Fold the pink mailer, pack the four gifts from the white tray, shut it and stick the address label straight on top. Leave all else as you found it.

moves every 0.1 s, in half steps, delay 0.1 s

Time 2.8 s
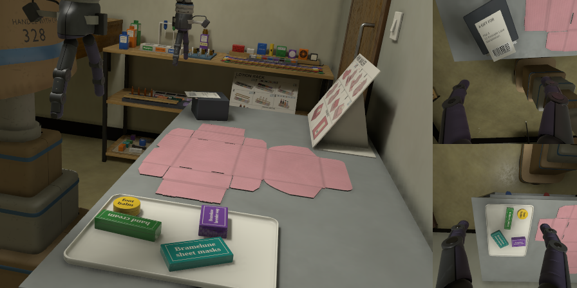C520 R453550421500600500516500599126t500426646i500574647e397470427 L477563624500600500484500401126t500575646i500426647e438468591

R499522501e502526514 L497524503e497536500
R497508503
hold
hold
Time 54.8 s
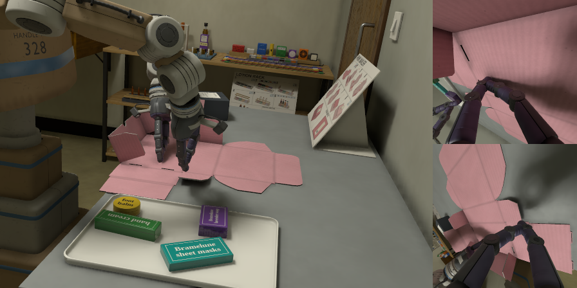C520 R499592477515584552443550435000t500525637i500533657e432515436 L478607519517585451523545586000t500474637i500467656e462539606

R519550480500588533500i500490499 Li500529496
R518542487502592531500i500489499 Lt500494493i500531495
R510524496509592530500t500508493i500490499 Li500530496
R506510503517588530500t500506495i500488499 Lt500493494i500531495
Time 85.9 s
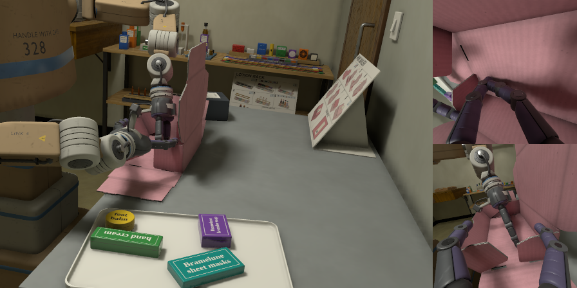C520 R471587502523510597595519475113t500433646i500563648e399574427 L479605519516586453525543587000t500477638i500470657e463522604

L468410524500500508500t500492493i500510499
Ri500508497 L454410524498500513500t500492492i500509500
Ri500508497 L435424522499502514500t500491491i500509500
Ri500509497 L416454521501502513500t500493493e495468521
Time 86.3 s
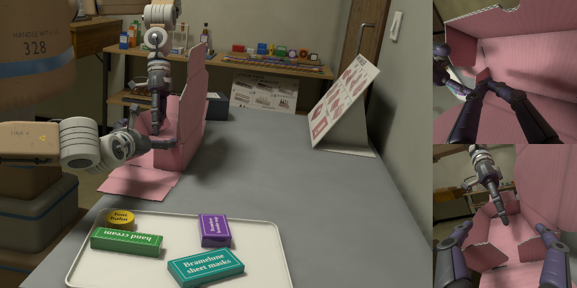C520 R470587502523510597595519475115t500433646i500565647e399574427 L471587523511587452522545586000t500476637i500467657e463512611

L401478523501500510500t500492493i500510500e497480514
Ri500509497 L393492523501500510500i500510499e497488503
L404510520501500510500t500491493e500502494
Ri500509497 L427542516t500493494e505524487
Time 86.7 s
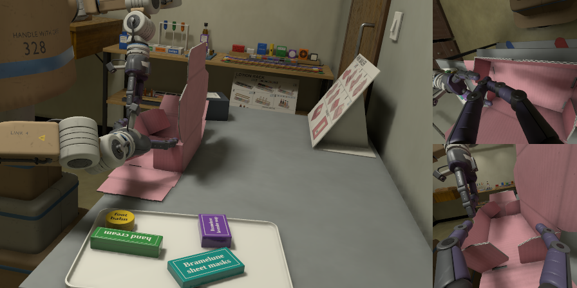C520 R470587502523510597595519475116t500433646i500565647e399574427 L451583528505588452519546587000t500475637i500466657e462509611

Ri500510497 L460562510t500492493i500511499
L496556504t500493494
L523536498t500492494i500511499
L537514496t500493495
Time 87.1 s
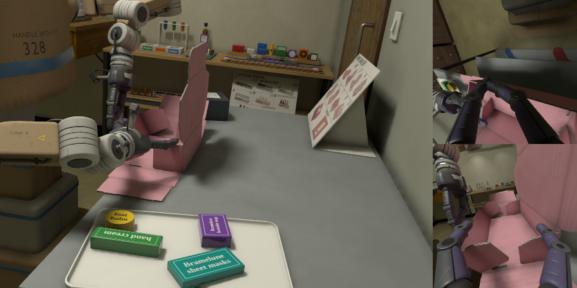C520 R470587502523510597595519475118t500433646i500567647e399574427 L446594529503588453518546587000t500475637i500467657e463517610

L541500495t500493494
L544494495i500513498
R497512500500498503500 L537496496t500494495i500511499
R497522500496498493500 L521498499500500500500t500492493i500512498
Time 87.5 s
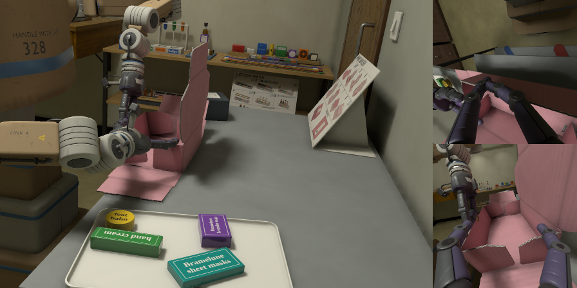C520 R470587502523510597595519475118t500433646i500567647e399574427 L454595528503588453518546587000t500473636i500466656e463518612

R496528501494500481500i500508497 Lt500490492i500511499
R496532501492500477500 Lt500487493
R499534501494500476500 Lt500487492
R500534500492500477500i500505498 L500498500t500491490i500513500
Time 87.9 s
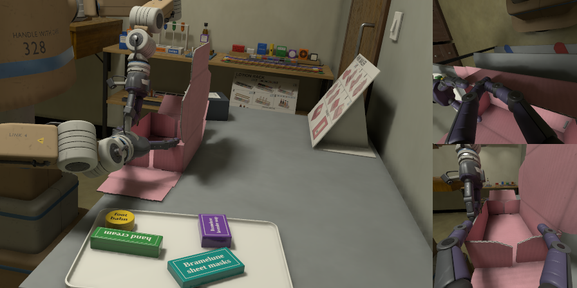C520 R470590502525510596597499475122t500431646i500570646e398574427 L456595528502588453518546587000t500470636i500463656e463518612

R500534500492502480500 L491494508t500499495
R501534499494502481500i500502499 L471482530t500500496
R503530497495500486500t500504501i500499500 L461472552i500514500
R504524499 L475470573i500514499
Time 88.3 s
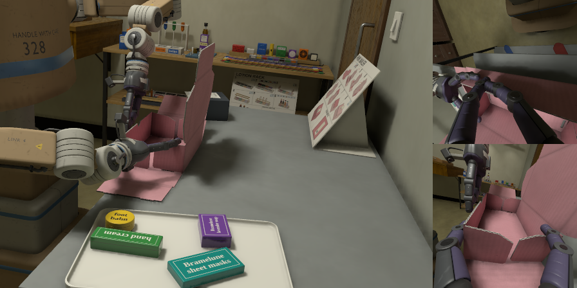C520 R470594502527510596594477475126t500430645i500575644e397575427 L452593531503588452518546587000t500473637i500466656e463516617

R501516501500500506500t500505501i500495502 L492470583i500511499e483474584
R500514500i500494502 L501470589
Ri500493503 L502472585
Rt500506501i500492503 L501472586
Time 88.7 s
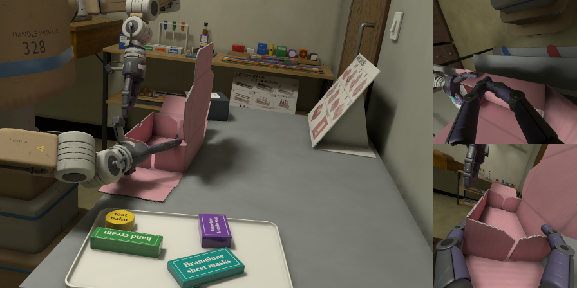C520 R470595502527510596593473476126t500431645i500573644e397575427 L451587548503588452518547587000t500474636i500467656e458512635

Ri500491504 L500474574i500511500
Rt500506502i500491503 L500484541t500495495
Rt500506502i500492503 L500496511i500511500
Ri500492503 Li500511500
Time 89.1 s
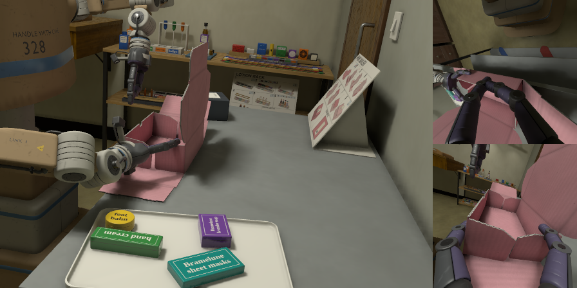C520 R470595502527510596593473476122t500431645i500570646e397574427 L451583560503588452518547586000t500474637i500466656e453511646

Ri500492503
Ri500491503 Lt500499499i500510499
Rt500507502i500491502 Lt500514509i500498500
Ri500490502 Lt500546519i500476497
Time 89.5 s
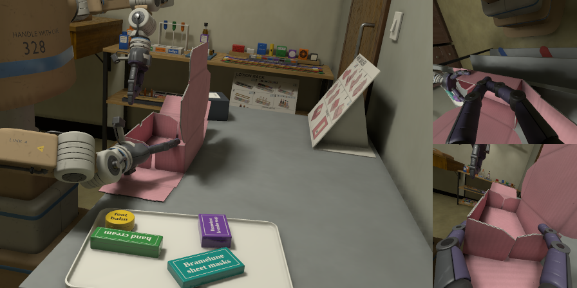C520 R471595502527510596593473476121t500431646i500569646e397575427 L451583560502588453518546587000t500476638i500467657e453511646

Lt500578515i500457491
Lt500584501i500457489
Rt500508502 Lt500556493i500473491
Lt500531489i500489495
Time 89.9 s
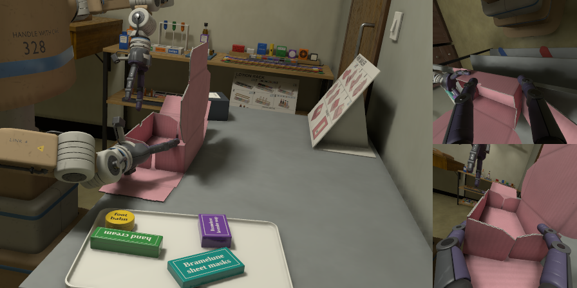C520 R471595502527510596593473476120t500431646i500568646e397574427 L451583560502588453518546587115t500559653i500427649e453511646

Ri500490503 Lt500511495i500498499
Lt500505498i500501500
Rt500509502 L500500506497498503500t500491500i500511500
L504506519490494507500t500487500i500514500
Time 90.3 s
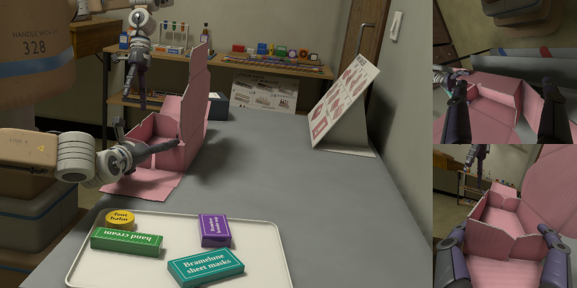C520 R470595502527510596593473476120t500431646i500568646e397574427 L451583560502588452518546587126t500577646i500423647e453512647

L505514528484490512500i500511499
Ri500489503 L504516534478488515500t500493499i500508499
Rt500509502 L504516534478488515500t500494500i500510500
L503516533480490513500t500494500i500511500
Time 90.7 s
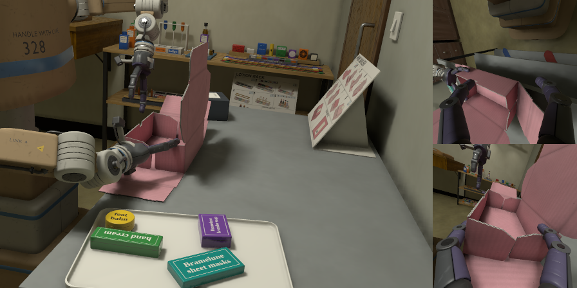C520 R470595502527510596593473476120t500432646i500568646e397574427 L452586565499582442508558581107t500563646i500439647e444520660

Rt500510502 L503518533481490515500t500494500i500511500
Ri500488503 L503518533480488516500t500493500i500511500
L504516531478488515500t500493500i500512500
L504516531480488513500t500493500i500512500
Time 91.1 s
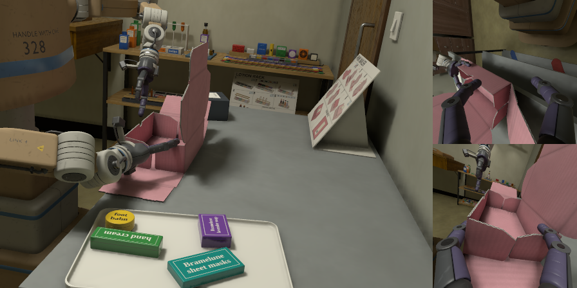C520 R470595502527510596593473476120t500432646i500568646e397574427 L453590572495572431495569573086t500554646i500452647e433527670

L506518533480488513500t500492500i500511500
Rt500510502i500487503 L503518533480488513500t500492500i500505500
L503518533478488515500t500492500i500504500
L503516533480488513500t500492500
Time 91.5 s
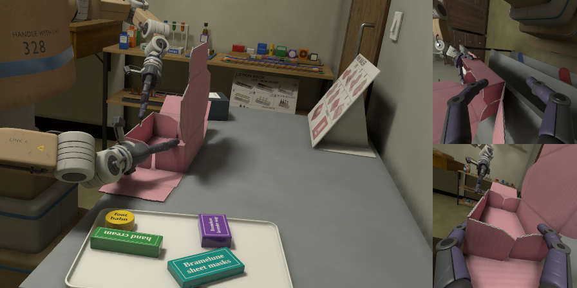C520 R470595502527510596593473476119t500432646i500568646e397574427 L454593578495561421482577561065t500545646i500463647e424530675

Rt500511502 L503516530481490515500t500500499i500504500
L503516530481490515500t500491498i500518496
L504518531478488515500t500498499i500503499
L503518533480488513500t500496500i500496500
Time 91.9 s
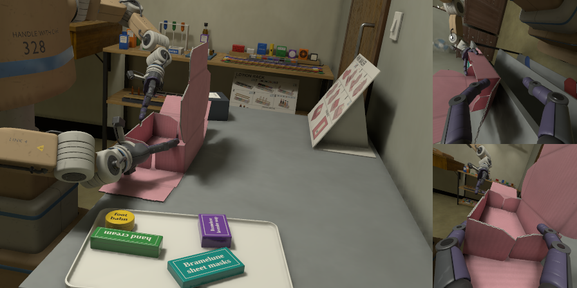C520 R470595502527510596593473476119t500432646i500567646e397574427 L455597585496549413469582548048t500538645i500472645e419532677

Rt500511503 L503518533480488513500t500500501
L503516530481488515500i500494501
L503518530481488515500
Rt500512503 L503518530480488513500
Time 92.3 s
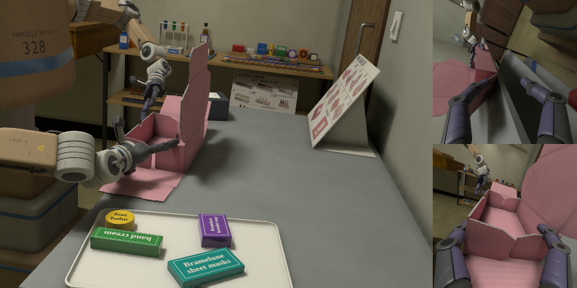C520 R470595502527510596593473476119t500432646i500568646e397574427 L456600591499535406457584532055t500536646i500465646e418535678

Ri500487504 L502514526483490511500
L499508514490494507500
hold
hold
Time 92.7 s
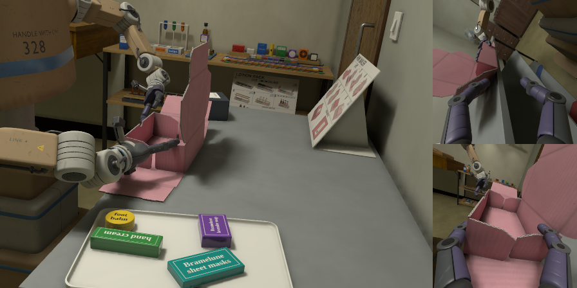C520 R470595502527510596593473476119t500433646i500569646e397574427 L457603596502526403450584521055t500536646i500465647e418537677

Rt500511502i500485503
L516496496
L558494492503500500500
Ri500485503 L585482486507502493500
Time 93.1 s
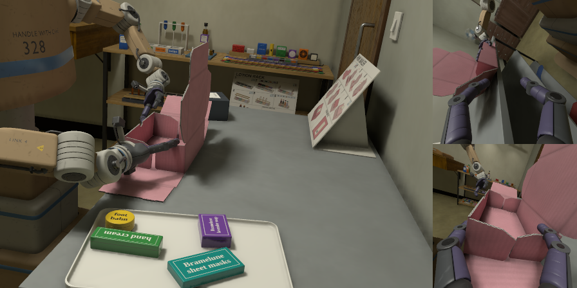C520 R470595502527510596593473476118t500433646i500568646e397574427 L459603595502526403450584521055t500536646i500465647e420538676

L578452472514506474500e539478486
L555430460519512455500
L551428452522520444500
Ri500486504 L559436449519530441500
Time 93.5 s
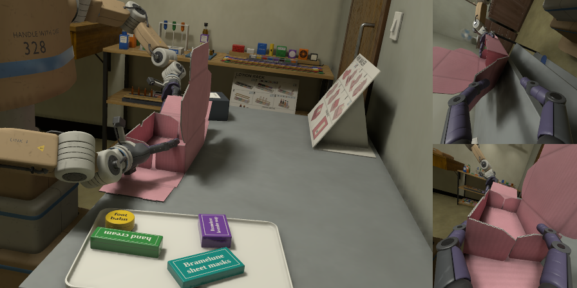C520 R471595503527510596593473476118t500433646i500567646e397575427 L474593589503535406470590532055t500536646i500465647e427533674

L560446442511536444500
L554454434499538452500
L534464428490532468500
L515478437485520487500
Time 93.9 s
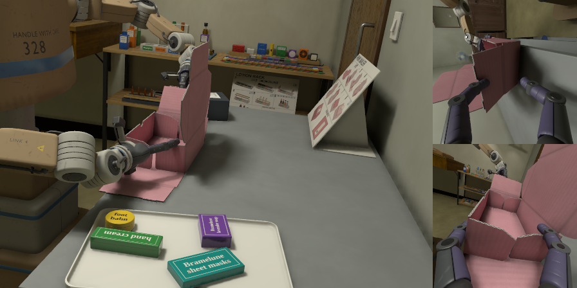C520 R471595503527510596593473476119t500433646i500568646e397575427 L486583577494539408514591538055t500536646i500465647e441530664

L501488463
Ri500484504 L498494486497502500500i500496501
L496498496500500500500
Rt500510502 L497500497i500495501
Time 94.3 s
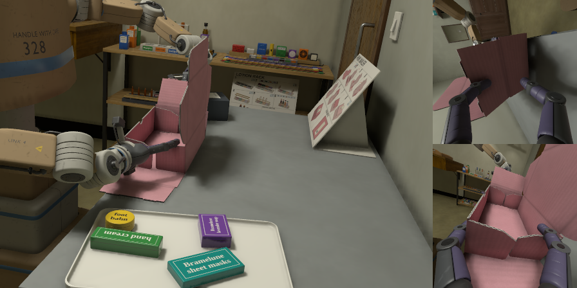C520 R471595502528510596593474475118t500433646i500568646e397575427 L487581571489534407519593532052t500536646i500468646e443532661

Li500494501
L498500491i500493501
Ri500483504 L497502479
L496504469i500493502
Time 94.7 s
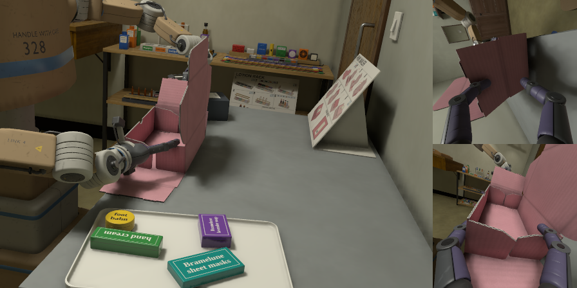C520 R471595502528510596593474475118t500433646i500568646e397575427 L487581570489534407519593531053t500536646i500466646e444532660

L493506463
L491506464i500493502
Rt500509502 L491508467i500494501
L491508473
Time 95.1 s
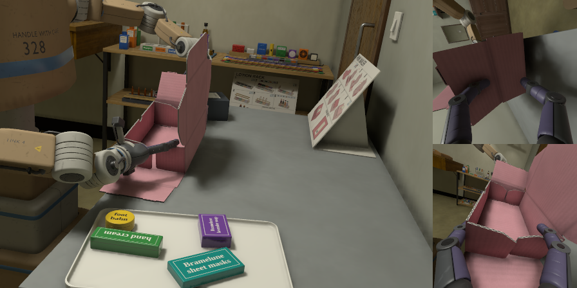C520 R470595501528510596593474475117t500433646i500567646e397575427 L486583564489534407519593531055t500536646i500464647e446534658

hold
Ri500487503 L496500493
Rt500508502i500488503
Ri500489503 Li500497500
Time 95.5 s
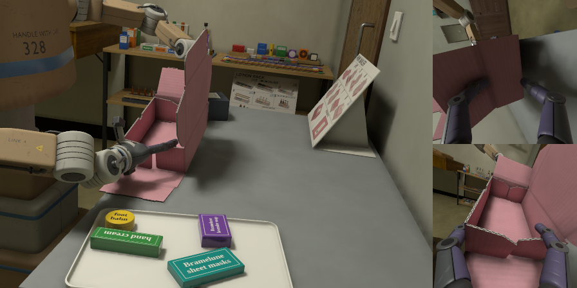C520 R471595502527510596594474476113t500434646i500564647e397574427 L486584561489534407519593531057t500536646i500463647e447534657

Ri500490503 L496500498
Rt500507502 L500498508i500498500
Ri500491502 L503496527501500501500
L508494544i500498500
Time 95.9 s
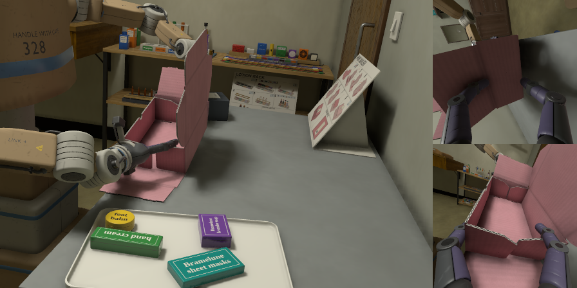C520 R471595502527510596593474476114t500433646i500564647e397575427 L486583564489534407519593532057t500536646i500463647e446534658

Ri500491502 L509498551503500500500
R499512501i500493502 L508502550506500500500i500499500
R497510500t500506502 L505506547510500499500
R499508499i500494502 L505508544509500498500i500501500
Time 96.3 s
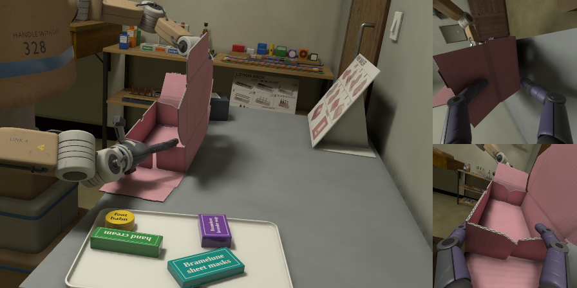C520 R471595503527511596593473477114t500434647i500564647e397574427 L488584574489537408519592535057t500536646i500462647e444532660

R497504497i500494502 L504510540507498499500i500502500
R497502497t500505501i500494502 L503506527
Ri500495502 L501502513503500500500
Ri500495501
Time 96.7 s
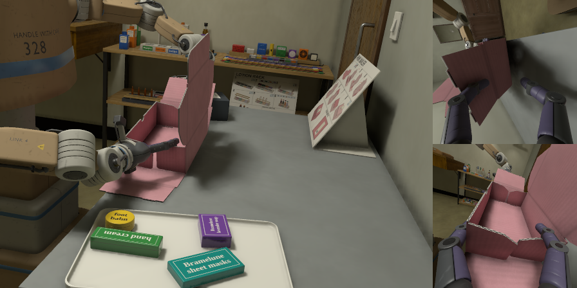C520 R471595502527511596594474476114t500434647i500565648e397575427 L489586580490540409519590538056t500536646i500464647e443530662

Rt500504501i500495501
Ri500495501
R496504498i500496501 L499494501
Rt500503500 L498488507
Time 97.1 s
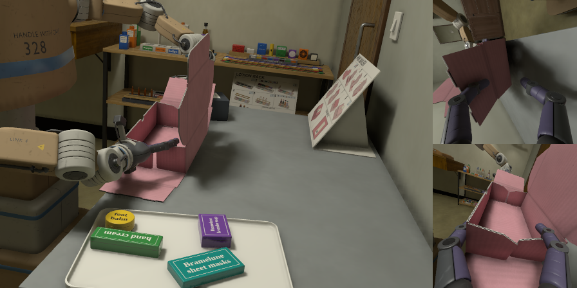C520 R471595502527511596594475476114t500434647i500565647e397575427 L489586580490541409520590538056t500536646i500464647e443530662

R496502498i500497501 L500484511
R494502500t500502500 L500482511
R493502498i500498500 L500486508
Rt500501500
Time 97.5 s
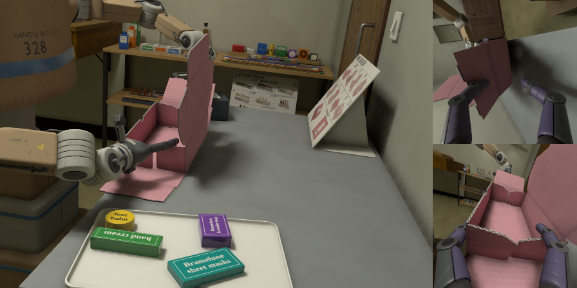C520 R470595503527510596594476476115t500435646i500566647e397575427 L490583582490541409520590538055t500536646i500464647e442529663

R496502498
Rt500501500i500497501
Rt500501500
Rt500500501
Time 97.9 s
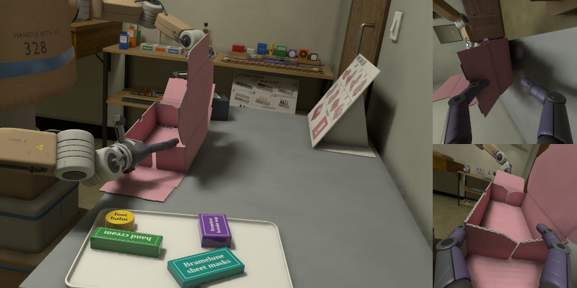C520 R470595503527510596594476476116t500434646i500567646e397575427 L490583583490541409520590538055t500536646i500464647e442529663

R496500498t500500501i500497501
R496498498
R497498500t500501500 L497500497
R498498504 L496504493
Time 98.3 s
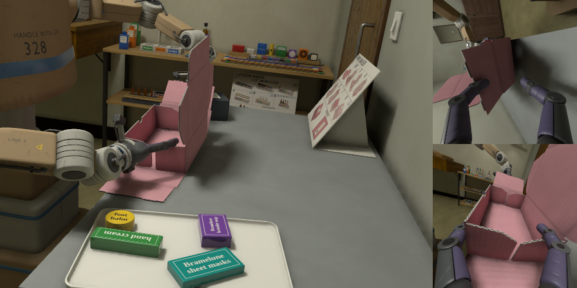C520 R470594503527510596594477476117t500433647i500567647e396575427 L490583583490541409519590538055t500536646i500464647e442529663

R498498507 L496508490
R500498508i500498501 L496510490
R500498508 L498508491
R500498508t500501500 L496508493
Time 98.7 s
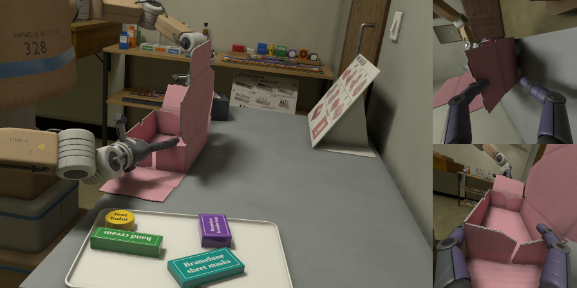C520 R470594504527511596594477476118t500432646i500567647e397575427 L489586581490541409520590538055t500536646i500464647e442530662

hold
L497502497
L499498499e506494495
hold
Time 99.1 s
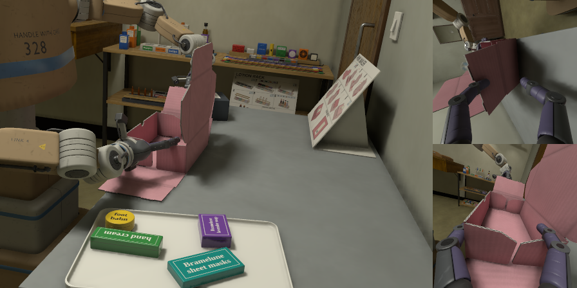C520 R471594505527511596594477476118t500433646i500567647e397575428 L489587580490541409519590538055t500536646i500464647e443530662

hold
R497496500
R497494500
hold
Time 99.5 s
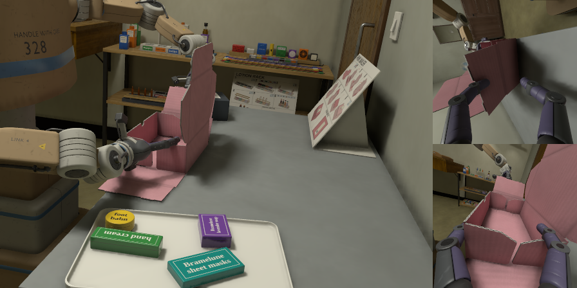C520 R471594505527511596594477476117t500433646i500567647e397575428 L489587580490541409519590538055t500536646i500464647e443530661

Rt500501500
Rt500501500
Rt500500501
Ri500498500
hold
Rt500501500i500499500
R499498499
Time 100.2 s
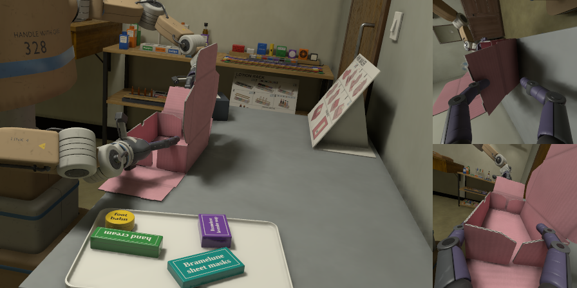C520 R470594505527510596594477476118t500431646i500566647e397575428 L489587580490541409519590538055t500536646i500464647e443530661

Rt500502500
hold
hold
L495484477497506500500
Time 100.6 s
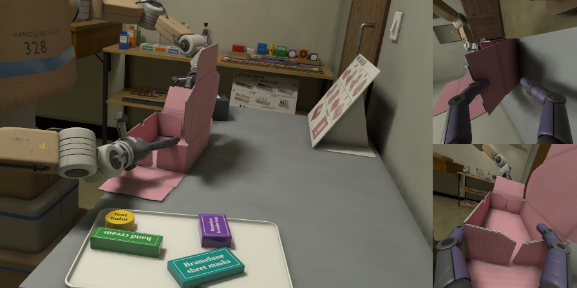C520 R471594505527510596594477476118t500432646i500567646e397575428 L489587580490541409519590538055t500536646i500464647e443530661

Ri500499501 L495474456493510501500
L492474442490510501500
L489482444490504501500
L488488449493502501500
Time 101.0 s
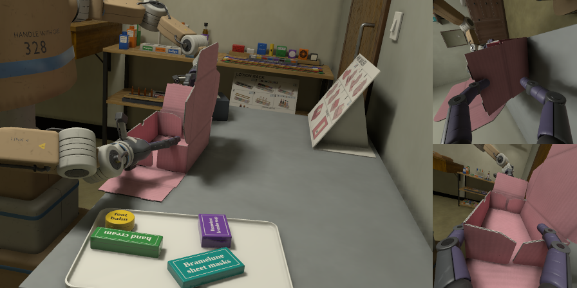C520 R471594505527510596594477476119t500432646i500568647e397575428 L488582570484535408521592532055t500536646i500465647e446531658

L486492453494500503500
L489496459
Ri500497501 L491500467
L494498481
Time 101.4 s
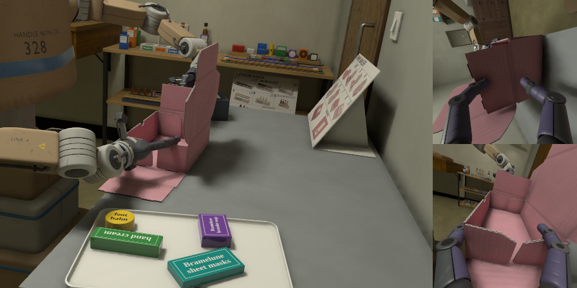C520 R471594505527510596594477476119t500432646i500568647e397575428 L486582562484533407520594529055t500536646i500465647e448533655

hold
L497498500i500499499
hold
Ri500497500
